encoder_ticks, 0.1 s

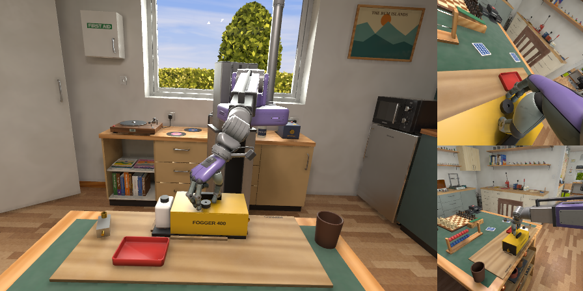R joints 27 76 99 -31 -52 58, 600 -357 414, 1 1 -100, 32 -95 -1, 42, tips 15 19 122, 24 76 123, 6 76 123, -8 32 78, -18 32 70. Torso joints 706. Base. Camera 1175 -510 758, -92 29 -28, 29 96 5
2361,2913,99,1695,1456,2712,42,15,19,122,24,76,123,6,76,123,-8,32,78,-18,32,70,706,0,0,2048

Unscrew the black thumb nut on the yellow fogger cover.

2320,2923,143,1612,1238,3038,43,15,19,122,24,76,123,6,77,122,-9,32,78,-18,32,71,706,0,0,2048
